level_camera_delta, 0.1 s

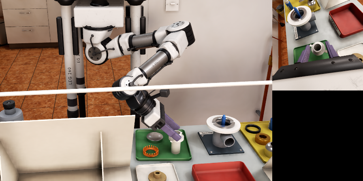R 130 582 957, 73 68 -3, -4 0 -100, 52. Camera 663, 0 41 91, 100 0 0

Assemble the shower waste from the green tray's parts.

R500500500500500500500
